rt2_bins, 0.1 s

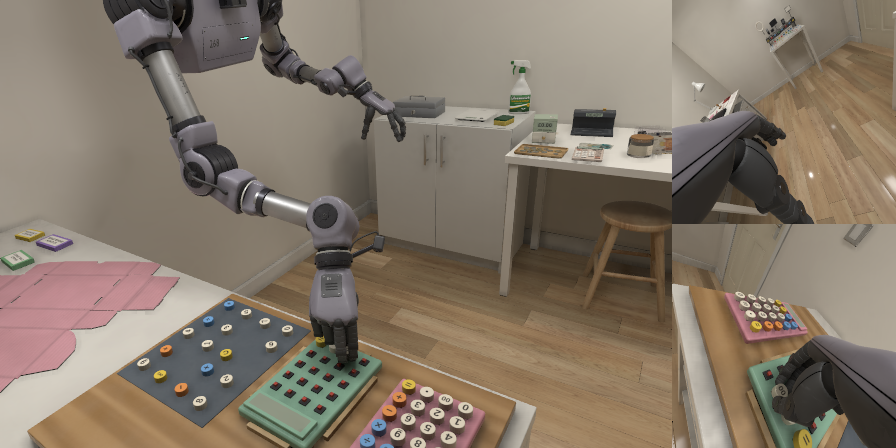R 525 -427 55, 1 -1 -100, 38 -93 1, 12, tips 14 34 124, 22 62 125, 5 60 124, -12 43 56, -28 40 51. L 326 365 202, 0 0 -100, -100 0 0, 96, tips 15 12 123, 26 -105 124, 5 -106 125, -16 -106 122, -40 -102 103. Base. Camera 800 -1012 588, -39 82 -42, 91 40 -8

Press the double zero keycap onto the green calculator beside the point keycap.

0 127 128 126 128 128 128 254 128 128 128 128 128 128 128 128 128 128 128 128 128 128 128 128 128 128 128 128 128 0 128 128 128 128 128 128 128 128 128 128 128 128 128 128 128 128 128 128
